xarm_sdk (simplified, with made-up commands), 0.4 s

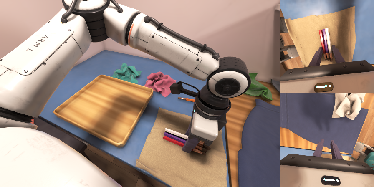R 476 -229 111, 0 0 -100, -99 -12 0, 30. L 381 4 15, 0 0 -100, 99 12 0, 43. Base. Head 32 42. Camera 141 44 397, 63 39 -67, 53 -85 0
right.set_servo_cartesian([476.2, -229.0, 110.9, 179.8, 0.0, -83.0])
right.set_gripper_position(198)
left.set_servo_cartesian([380.8, 3.9, 15.1, -180.0, 0.0, 97.0])
left.set_gripper_position(285)
base.move(0.0, 0.0, 0.0)
head.move(32.0, 42.0)

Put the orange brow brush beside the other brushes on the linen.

right.set_servo_cartesian([476.0, -228.8, 110.9, 179.8, 0.0, -83.0])
left.set_servo_cartesian([380.6, 4.0, 25.3, -180.0, 0.0, 97.0])
head.move(32.1, 42.0)
